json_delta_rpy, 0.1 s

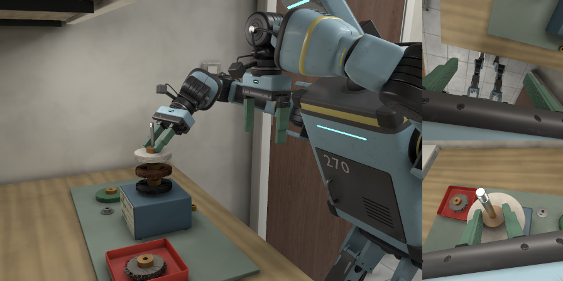R 589 -239 239, 72 28 -64, 37 -93 1, 32. L 432 49 325, 0 0 -100, 0 -100 0, 110. Base. Camera 876 700 507, -43 -87 -25, -90 44 1

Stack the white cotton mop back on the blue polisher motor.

{"right": {"rotation": {"roll": 0.3, "pitch": 0.3, "yaw": 0.0}, "grip": 0.46}}
